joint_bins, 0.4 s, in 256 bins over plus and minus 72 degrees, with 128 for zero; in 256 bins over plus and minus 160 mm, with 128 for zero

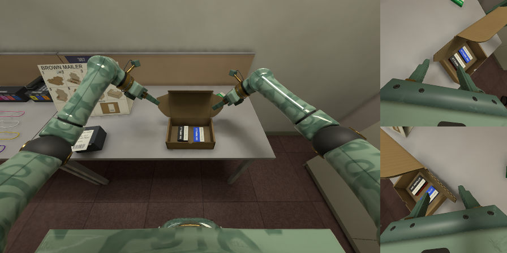R joints 66 30 -53 70 105 -79 -3, 634 -143 914, 25 57 -78, 79 -58 -17, 70. L joints 59 29 -32 81 101 -103 15, 612 172 963, 25 -53 -81, -75 -64 18, 68. Torso joints 314. Base. Head 0 52. Camera 151 0 1343, 62 0 -78, 0 -100 0

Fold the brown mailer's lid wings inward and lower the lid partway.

128 128 128 128 128 128 128 163 127 116 128 110 119 139 107 157 128 128 128 128 128 128
